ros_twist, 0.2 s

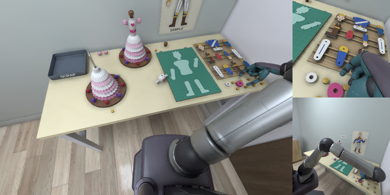R 442 -360 49, -8 38 -92, 98 20 0, 31, tips 15 15 124, 15 79 126, 6 43 74, -10 40 66, -22 39 60. Base. Camera 9 154 547, 52 2 -86, 3 -100 0

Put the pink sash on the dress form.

twist: {linear: {x: -0.001, y: 0.002, z: -0.064}, angular: {x: 0.00, y: 0.00, z: 0.00}}
gripper: {position: 0.031}
thumb: {thumb_x: 0.000, thumb_y: 0.000, thumb_z: 0.000}
index: {index_x: 0.000, index_y: 0.000, index_z: 0.000}
middle: {middle_x: 0.000, middle_y: 0.000, middle_z: 0.000}
ring: {ring_x: 0.000, ring_y: 0.000, ring_z: 0.000}
little: {little_x: 0.000, little_y: 0.000, little_z: 0.000}
cmd_vel: {linear: {x: 0.000, y: 0.000}, angular: {z: 0.00}}
